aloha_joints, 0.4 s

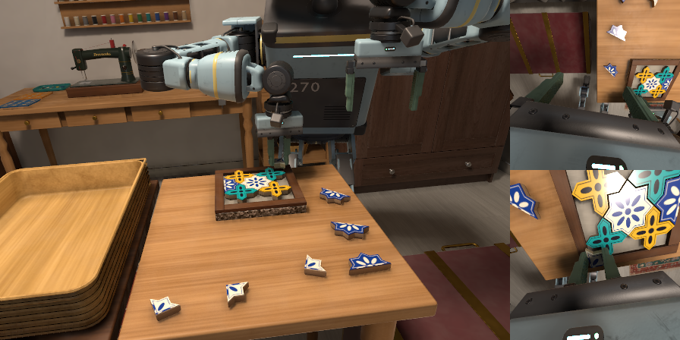R joints 121 35 -94 122 -94 87 -107, 409 -114 65, 0 -1 -100, 25 -97 1, 26. L joints 137 24 -86 89 -76 101 -113, 526 98 241, -1 1 -100, 0 -100 -1, 110. Torso joints 330. Base. Camera 1227 -52 432, -89 -14 -43, -13 99 -5
[2.394, 0.425, -1.495, 1.558, -1.328, 1.761, -1.976, 1.00, 2.104, 0.608, -1.635, 2.137, -1.636, 1.524, -1.860, 0.24, 0.330, 0.000, 0.000, 0.000]

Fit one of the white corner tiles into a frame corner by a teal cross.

[2.394, 0.425, -1.495, 1.558, -1.328, 1.761, -1.976, 1.00, 2.091, 0.606, -1.644, 2.136, -1.654, 1.516, -1.849, 0.13, 0.330, 0.000, 0.000, 0.000]
